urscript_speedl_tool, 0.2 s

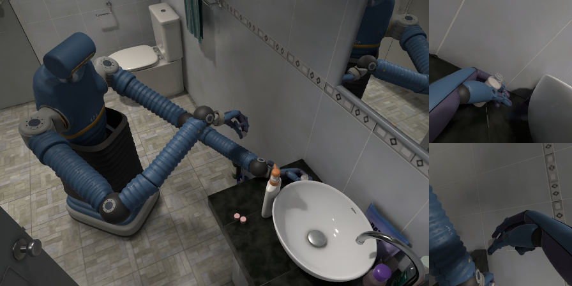R 95 949 976, 56 82 -12, 52 -24 82, 19, tips 15 24 144, 24 58 143, 5 59 142, -9 35 58. L 364 1076 745, 52 9 -85, -85 0 -52, 0, tips 15 -35 144, 22 -52 141, 6 -46 140, -11 -46 137. Camera 1867, -2 72 69, 100 3 0

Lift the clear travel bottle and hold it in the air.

speedl(in_tool([0.000, 0.000, 0.000, 0.00, -0.02, -1.66]), a=5) # right
rq_move(246) # right
set_thumb([0.000, 0.000, 0.000]) # right
set_index([0.000, 0.000, 0.000]) # right
set_middle([0.000, 0.000, 0.000]) # right
set_ring([0.000, 0.000, 0.000]) # right
speedl(in_tool([0.000, 0.000, 0.000, 0.00, 0.00, 0.00]), a=5) # left
rq_move(255) # left
set_thumb([0.000, 0.000, 0.000]) # left
set_index([0.000, 0.000, 0.000]) # left
set_middle([0.000, 0.000, 0.000]) # left
set_ring([0.000, 0.000, 0.000]) # left
